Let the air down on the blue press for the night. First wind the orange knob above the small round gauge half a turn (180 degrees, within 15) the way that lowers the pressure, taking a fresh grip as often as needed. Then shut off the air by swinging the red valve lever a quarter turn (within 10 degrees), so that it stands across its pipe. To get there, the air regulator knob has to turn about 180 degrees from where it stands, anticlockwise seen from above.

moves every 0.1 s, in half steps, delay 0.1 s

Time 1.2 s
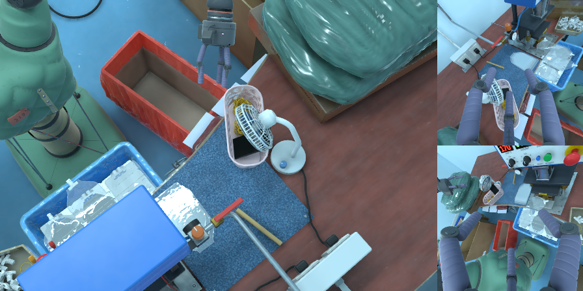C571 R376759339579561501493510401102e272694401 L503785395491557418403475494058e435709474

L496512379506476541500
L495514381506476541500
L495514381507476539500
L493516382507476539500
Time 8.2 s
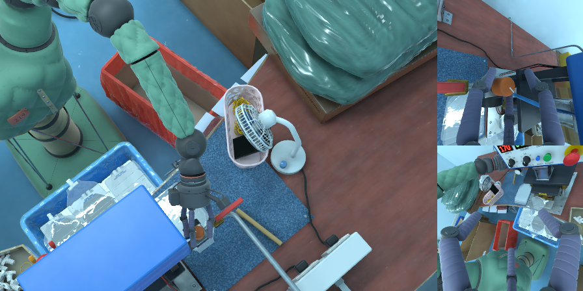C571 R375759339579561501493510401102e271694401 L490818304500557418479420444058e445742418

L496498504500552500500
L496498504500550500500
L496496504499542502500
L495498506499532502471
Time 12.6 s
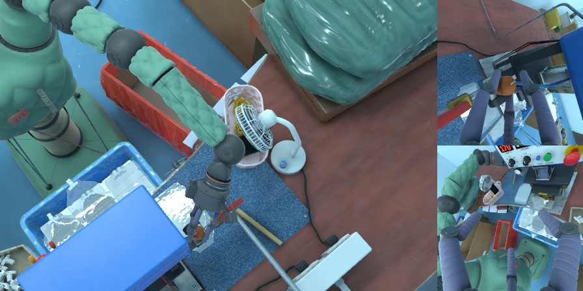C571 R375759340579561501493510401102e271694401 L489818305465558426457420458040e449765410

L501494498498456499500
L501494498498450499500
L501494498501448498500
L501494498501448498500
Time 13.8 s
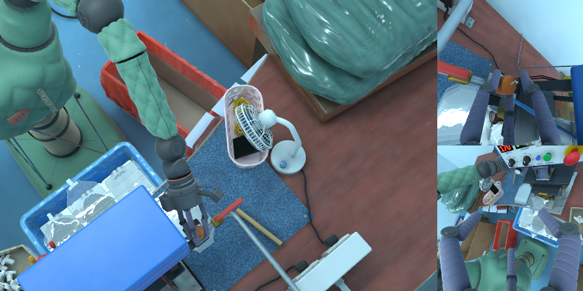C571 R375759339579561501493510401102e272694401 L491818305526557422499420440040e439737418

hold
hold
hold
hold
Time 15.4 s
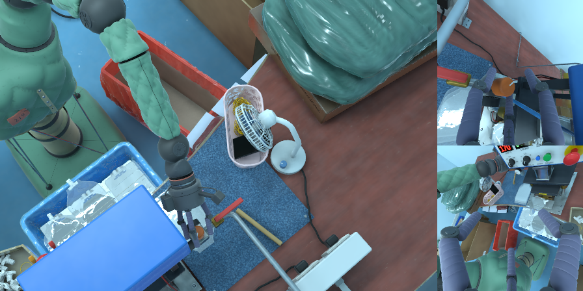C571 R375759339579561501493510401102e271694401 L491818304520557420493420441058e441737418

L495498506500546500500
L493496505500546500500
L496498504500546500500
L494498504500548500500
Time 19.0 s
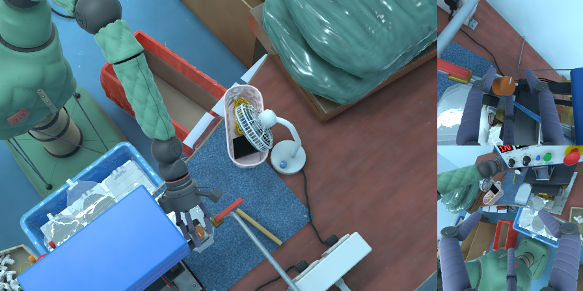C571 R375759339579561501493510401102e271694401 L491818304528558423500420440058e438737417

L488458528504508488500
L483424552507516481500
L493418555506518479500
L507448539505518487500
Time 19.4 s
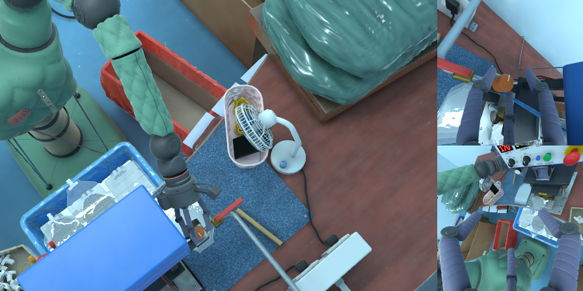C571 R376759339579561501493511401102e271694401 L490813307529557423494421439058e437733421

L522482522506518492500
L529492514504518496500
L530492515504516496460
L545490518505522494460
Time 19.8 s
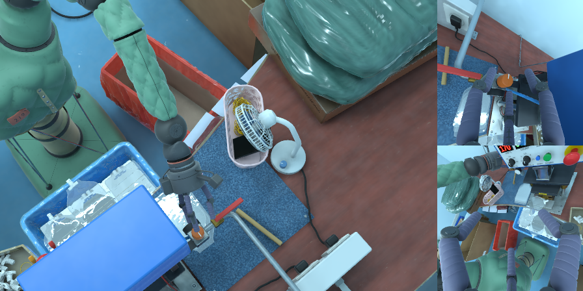C571 R375759339579561501493510401102e272694401 L492807313524558422482424437058e440726425

L566496524507530490460
L583514526511538488500
R500498500 L591528528511542488500
L586538525511542488460
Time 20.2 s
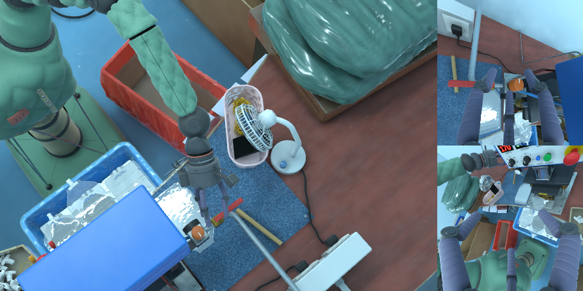C571 R375759340579561501493510401102e271694401 L502807316514560422469428438051e445732426

L578544524511540488466
L564550519508536488500
L548552515507530490500
L532552512505522491500
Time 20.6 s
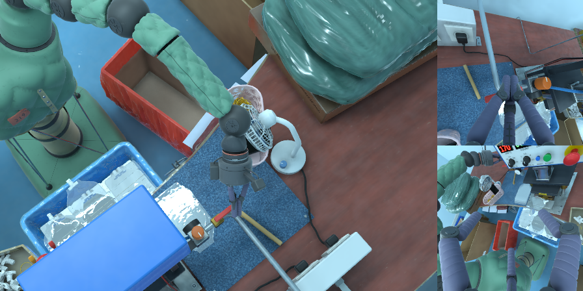C571 R375759339579561501493510401102e271694401 L517815319500565424449435444002e453752422

L519546507503512495500
L507534504
L501520503
hold
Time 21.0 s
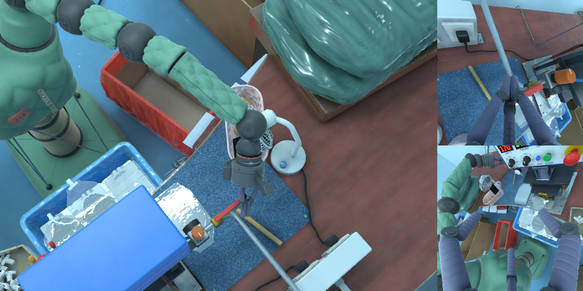C571 R375759339579561501493510401102e271694401 L521824321495567426442438448002e454771417

hold
hold
hold
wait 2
L494494504
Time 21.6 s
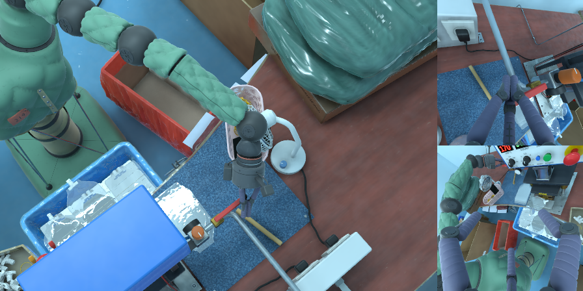C571 R375759339579561501493510401102e271694401 L522825321495567426442438448002e454772417

L492494503
hold
hold
hold
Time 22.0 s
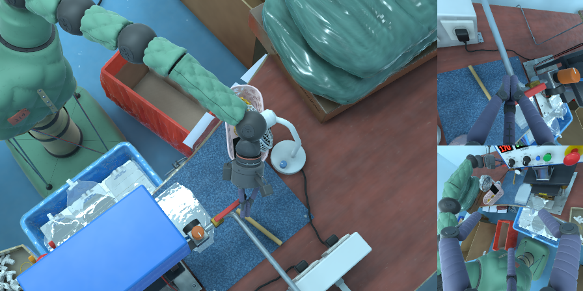C571 R375759339579561501493510401102e271694401 L521825321495567426442438448002e455771417

L488498514500498500500
L479500528500494500500
L464506545500488500500
L449516557502482501500
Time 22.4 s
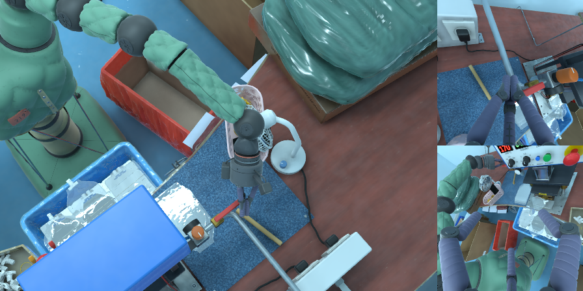C571 R376759339579561501493510401102e271694401 L521824322497566425443438447002e455764419

L434524560503476504500
L421526559504474504500
L416526547504474504500
L410528535504474504500
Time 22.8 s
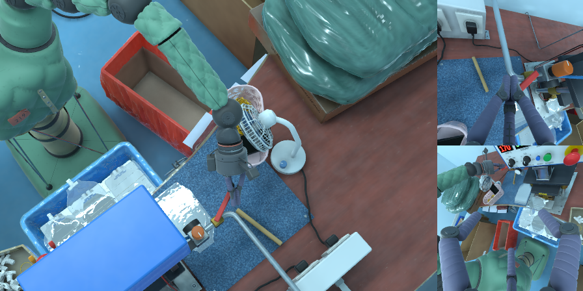C571 R375759339579561501493510401102e271694401 L514823329510565425451438440002e453743429

L408528523504474506500
L406528513504474506500
L407530502505476507500
L411528493506480505500e456496485
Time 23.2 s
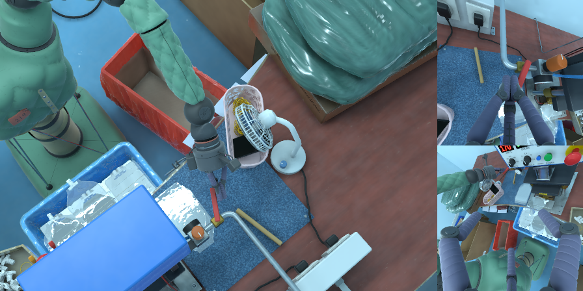C571 R376759340579562501493510401102e271694401 L505824332523565427462437432002e448732432

R496498500 L424524486504486504500
R495498497 L422524481504494506500
R492498498 L425524480502500505500
hold
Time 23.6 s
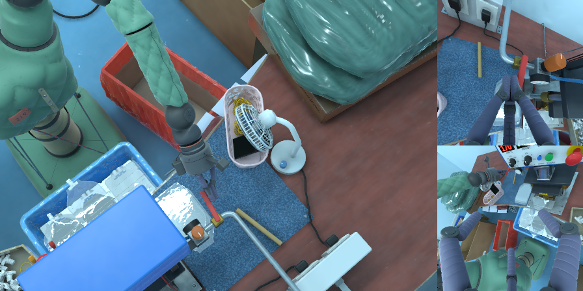C571 R376759340579562501493510401102e272694401 L500824332533565432473437427002e441731432

hold
hold
hold
R494498499 L470498511
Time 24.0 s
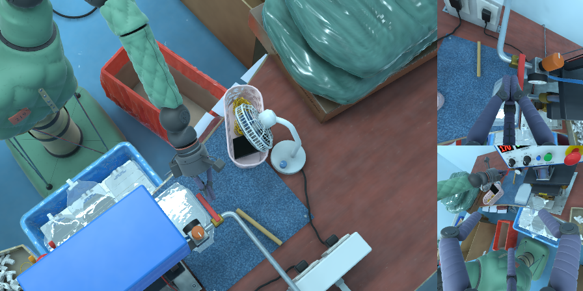C571 R376759340579562500493510401102e272694401 L498824331534565432474437427002e438733432

R496498500 L487472538
L493440566
L503412587501506503540
R497496505 L504402603500500500540
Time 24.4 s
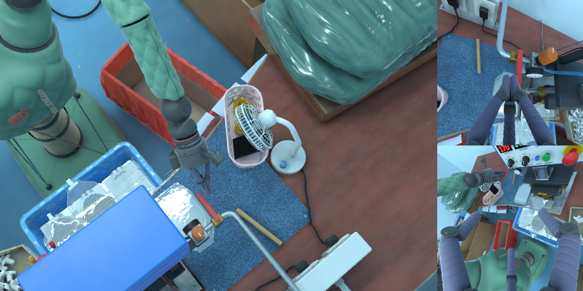C571 R375759339579561500492511401102e271694401 L497819337529567431471438427002e441726435

R503496504 L494408605502500501540
R502498501 L488422590500500500540
L483436570500500500540
R497498501 L484464541501500503540
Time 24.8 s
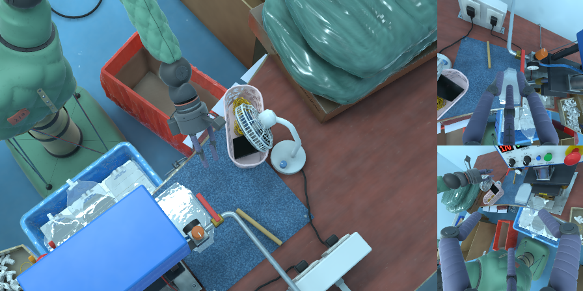C571 R376759340579561501493510401102e272694401 L497804353530567431471438427037e437711449

R496498500 L487482516502500501540
L492496503500502500535
L496500500500502500500
L499496502
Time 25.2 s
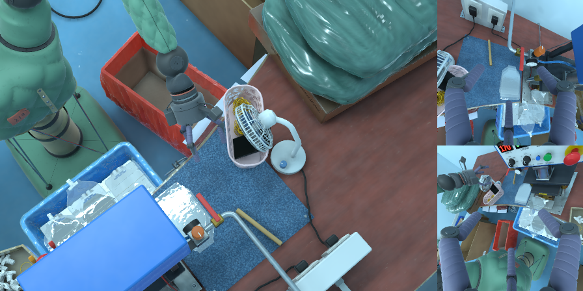C571 R375759339579561501493510401102e272694401 L495801356529567432472438427102e434708453

hold
hold
hold
hold
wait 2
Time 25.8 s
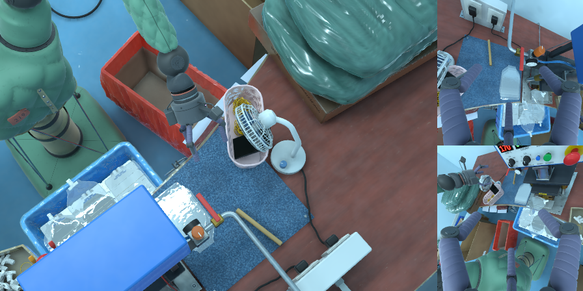C571 R375759339579561501493510401102e272694401 L496801357529567432471438427102e434708454

L500496500
hold
hold
hold
hold
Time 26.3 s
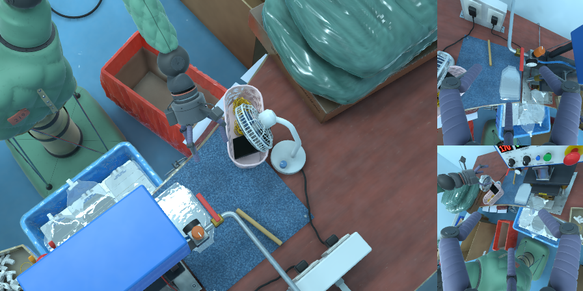C571 R375759339579561501493510401102e272694401 L496801356529567432471438427102e434708453

hold
hold
hold
hold
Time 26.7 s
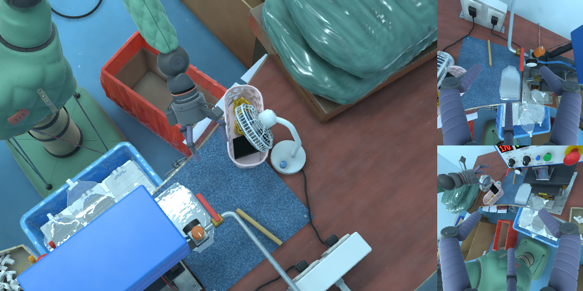C571 R375759339579561501493510401102e272694401 L496801356529567432471438427102e434708453

hold
hold
hold
hold
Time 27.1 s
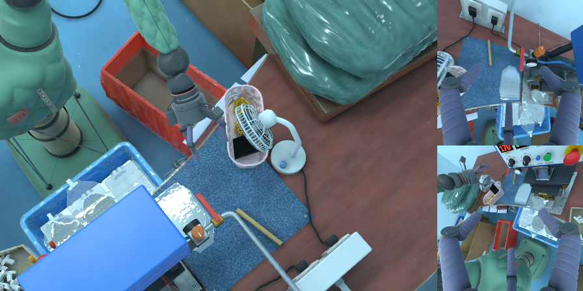C571 R375759339579561501493510401102e272694401 L496801356529567432471438427102e434708453

done
